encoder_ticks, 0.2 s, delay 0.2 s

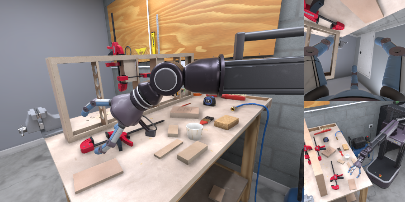R joints -2 121 132 0 -35 -69, 943 25 150, 82 3 -58, 18 94 30, 110, tips 0 -64 147, 54 32 147, -54 32 147. Torso joints 692. Camera 666 335 330, 34 -90 -27, -94 -34 -7
2030,121,132,2051,1647,1264,110,0,-64,147,54,32,147,-54,32,147,692

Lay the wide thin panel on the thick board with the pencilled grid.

2030,172,184,2048,1338,1373,111,0,-64,147,55,32,147,-55,32,147,692
